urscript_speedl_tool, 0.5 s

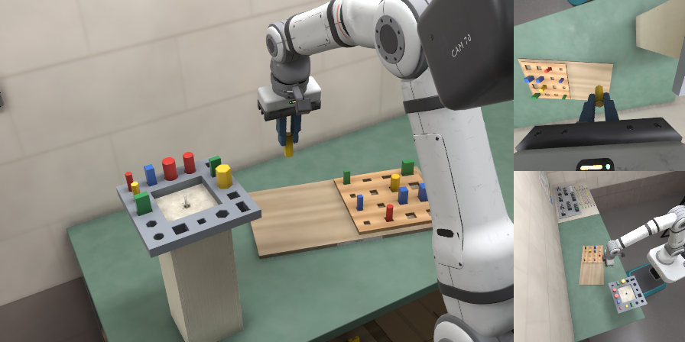R 18 625 1027, -5 98 18, -95 1 -31, 15. Camera 1738, -4 56 83, 100 7 0

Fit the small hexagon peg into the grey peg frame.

speedl(in_tool([0.079, 0.212, -0.158, -0.02, 0.00, -0.11]), a=5)
rq_move(236)
